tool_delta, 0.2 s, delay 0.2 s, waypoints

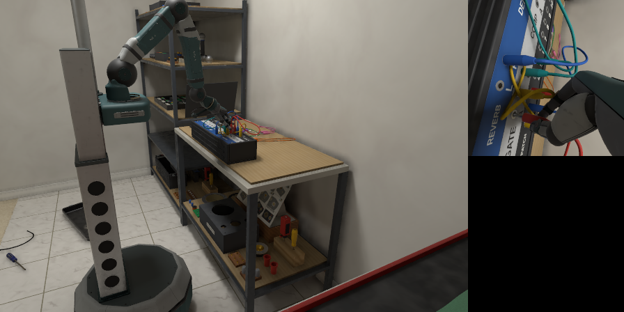R -15 398 1482, 61 75 -24, 32 5 95, 0, tips 19 36 124, 16 57 125, 6 45 63. Base. Camera 1339, 0 35 94, 100 0 0

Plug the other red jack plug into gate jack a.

R504500507499499499500t504542475i509459472m500500500 B500500500
